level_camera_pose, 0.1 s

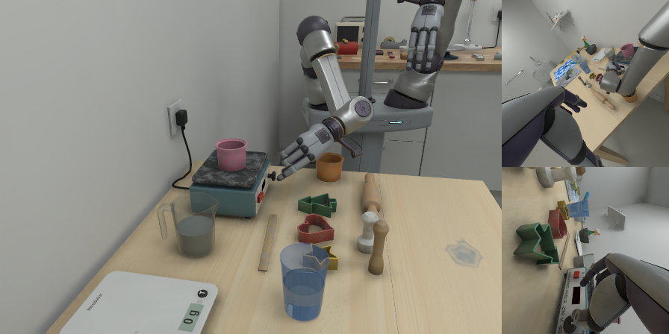R 72 438 927, -76 64 7, -33 -28 -90, 21, tips 16 21 137, 25 81 138, 5 36 98, -11 30 88. L 449 212 1140, 0 100 0, 41 0 91, 106, tips 17 12 136, 28 -115 137, 5 -116 138, -18 -116 134. Camera 514, -1 42 91, 100 2 0
R518610482424564507467472410021t500500500i500500500m500500500r500500500 L612553535500600500541500591106t500500500i500500500m500500500r500500500

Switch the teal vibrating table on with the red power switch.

R517610476422561518462478410021t499500500i500500499r500500499
